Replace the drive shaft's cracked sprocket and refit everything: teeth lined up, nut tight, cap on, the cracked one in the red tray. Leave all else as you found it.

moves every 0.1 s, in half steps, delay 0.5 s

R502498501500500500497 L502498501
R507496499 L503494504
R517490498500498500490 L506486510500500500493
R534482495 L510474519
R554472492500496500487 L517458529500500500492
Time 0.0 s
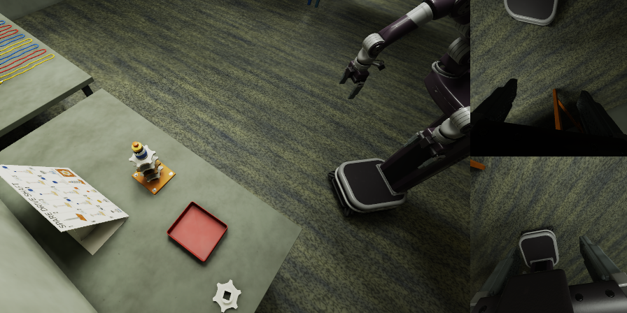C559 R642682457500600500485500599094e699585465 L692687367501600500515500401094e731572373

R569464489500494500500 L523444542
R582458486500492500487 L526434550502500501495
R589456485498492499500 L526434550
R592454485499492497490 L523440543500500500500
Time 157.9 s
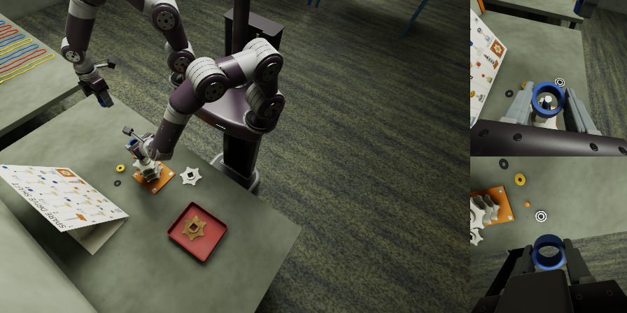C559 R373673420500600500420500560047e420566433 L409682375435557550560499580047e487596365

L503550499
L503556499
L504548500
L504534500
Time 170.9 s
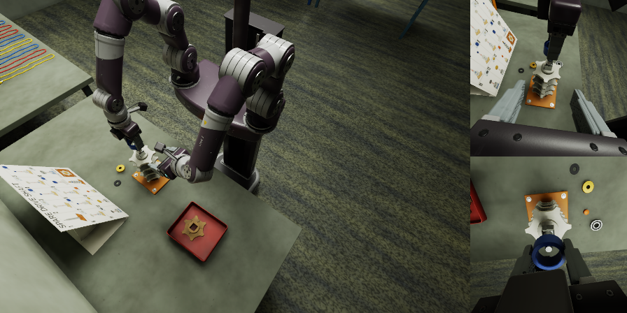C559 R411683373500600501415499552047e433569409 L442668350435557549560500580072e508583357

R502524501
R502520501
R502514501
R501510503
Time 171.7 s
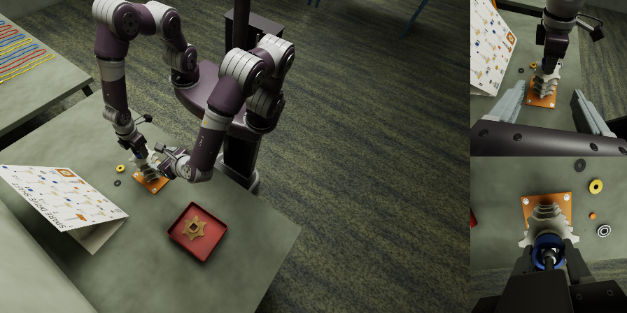C559 R411697373499600501415499552047e428578401 L442668350435557549560499580072e508583357

hold
R500500500500500500516
hold
hold
R501498503
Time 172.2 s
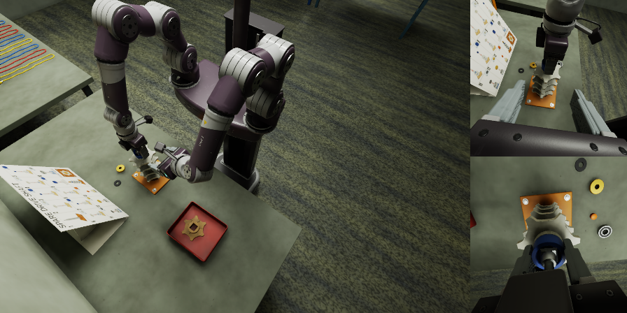C559 R411698373499600500415499552047e428579400 L442668350435557549560500580072e508583357

R503490504
R501480503
R502460501
R502438501501500498503
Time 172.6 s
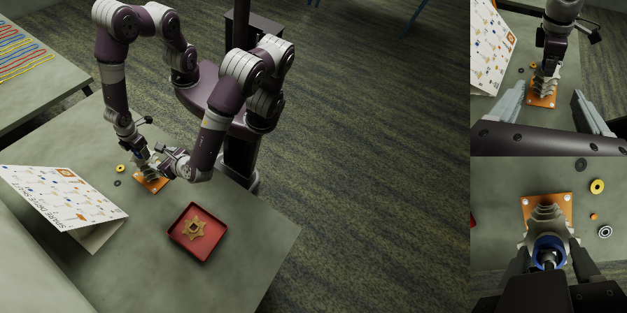C559 R411699373500600501415499552063e428580400 L442668349435557549560499580072e508583357

R502422501501500498505
R501414503
R491422518500500500500
R475442543
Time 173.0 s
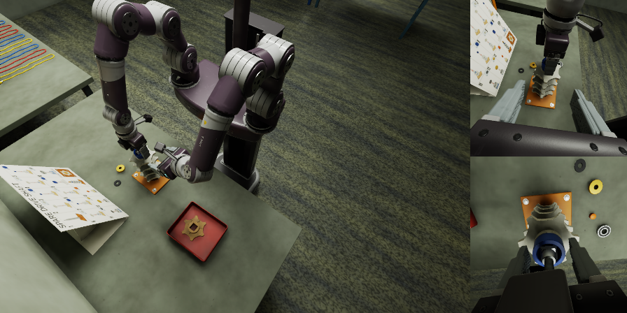C559 R411697373499600500415499552063e428578401 L442668350435557549560499580072e508583357

R461476566
R451512576
R452544574
R461570566
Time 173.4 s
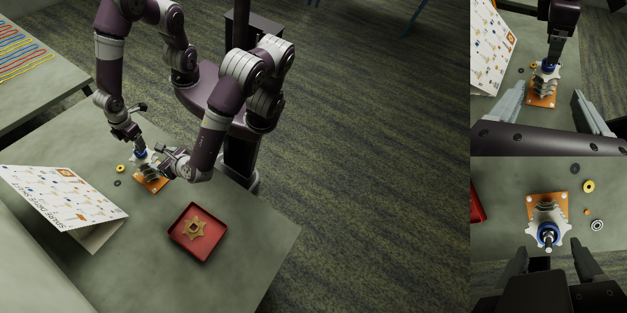C559 R411680373500600500415500552068e433570409 L442668350435557550560499580072e508583357

R469586556
R471594551
R473596547499500502500e426560482
R473596547e426566486
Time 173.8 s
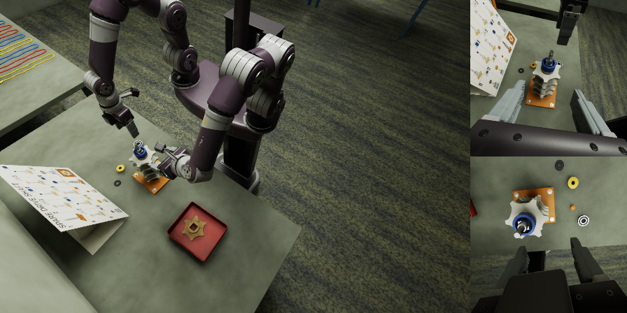C559 R403676384500600500415500552068e432566418 L442668350435557549560500580072e508583357

R475596548e427570493
R475594548
R476594546
R474596545
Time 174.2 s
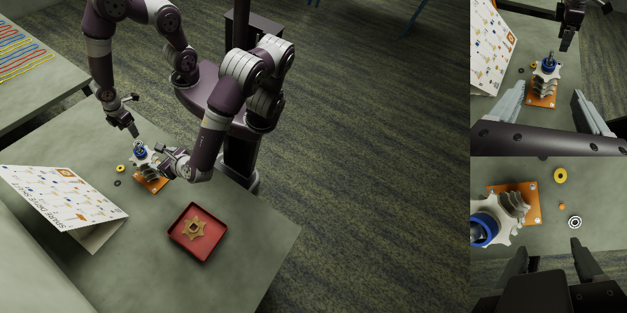C559 R395695397501600500415501552068e420574416 L442668349435557549560499580072e508583357

R475592543
R479582541
R485566533499502502500
R491544522
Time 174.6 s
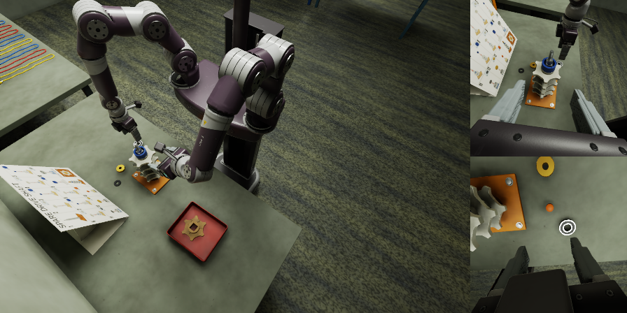C559 R389716407501600500415501552068e404588414 L442668350435557549560500580072e508583357

R495524513
Re519514512
R500500500
Re525504508
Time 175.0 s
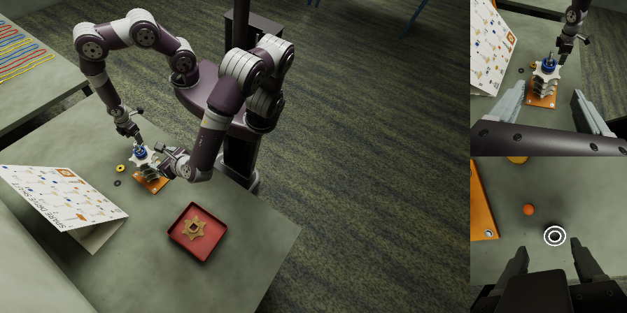C559 R384734415501600500415501552068e393606418 L442668350435557549560500580072e508583357

Re525504508
hold
hold
R502510501
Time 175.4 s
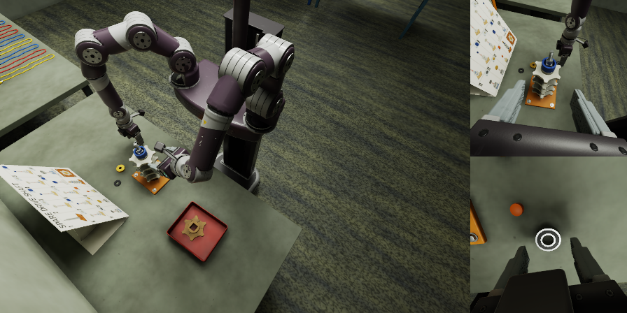C559 R382739417500600500415500553068e389612420 L442668350435557549560500580072e508583357

R503524499
R503534499
R502536501
R504528502
R504516502
R502506501
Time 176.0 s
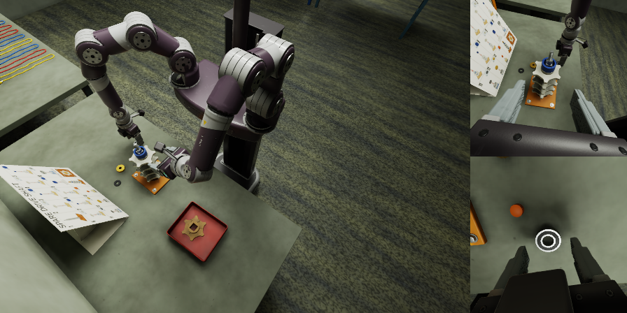C559 R382740417500600500415500553068e389613420 L442668350435557549560500580072e508583357

R502504501
R503502499
R503502499
hold
